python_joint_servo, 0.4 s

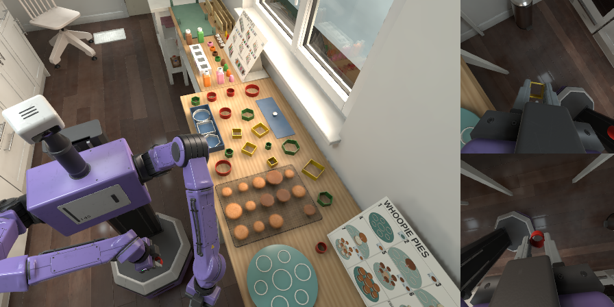R joints 123 4 71 103 -42 -70 26, 361 116 961, 3 18 -98, 99 -14 0, 29. L joints 148 20 10 102 13 -35 -51, 571 192 964, 31 -38 -87, -77 -63 0, 29. Torso joints 703. Base. Camera 699 242 1928, -54 27 -80, 44 90 0
right.servo_j([2.144, 0.071, 1.246, 1.799, -0.729, -1.215, 0.450])
right.gripper.move(0.029)
left.servo_j([2.584, 0.350, 0.174, 1.785, 0.231, -0.603, -0.886])
left.gripper.move(0.029)
torso.move(0.703)
base.move(0.000, 0.000, 0.000)

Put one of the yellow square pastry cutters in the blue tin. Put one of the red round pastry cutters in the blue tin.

right.servo_j([2.138, 0.065, 1.245, 1.786, -0.727, -1.218, 0.445])
right.gripper.move(0.016)
left.servo_j([2.575, 0.354, 0.173, 1.777, 0.231, -0.608, -0.889])
left.gripper.move(0.017)
base.move(-0.039, 0.002, -0.092)
